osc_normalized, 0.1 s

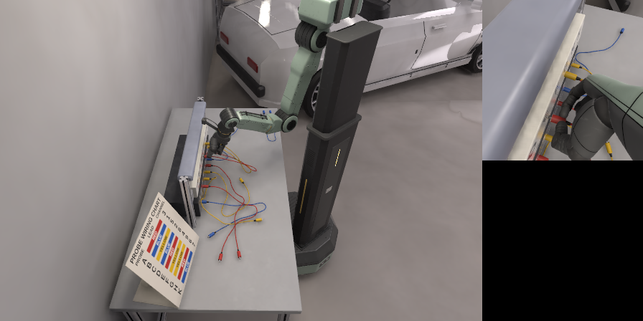R 196 494 966, -10 59 -80, 66 -56 -50, 0, tips 24 42 129, 27 67 131, 8 54 76, -14 52 67. Base. Camera -769 1047 1977, 58 -45 -68, -62 -78 -1

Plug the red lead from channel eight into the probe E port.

[0.007, 0.008, 0.006, 0.000, 0.000, 0.000, 0.99, 0.002, 0.010, -0.006, 0.006, -0.011, -0.008, 0.000, 0.000, 0.000, 0.000, 0.000, 0.000, 0.000, 0.000, 0.000]
